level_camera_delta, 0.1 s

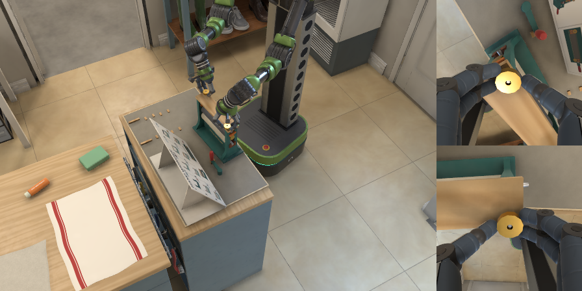R -86 1466 1466, -1 100 1, -60 -2 80, 24, tips 0 -22 144, 12 20 146, -12 20 145. L 9 1464 1252, 1 100 1, -100 1 5, 24, tips 0 22 144, 12 -18 145, -12 -21 146. Base. Camera 2571, -2 79 62, 100 2 0

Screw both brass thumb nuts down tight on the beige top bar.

R501499499499428499502t500497501i500502501m500499501 L499499500499429501503t500504502i500497502m500502501 B500500500
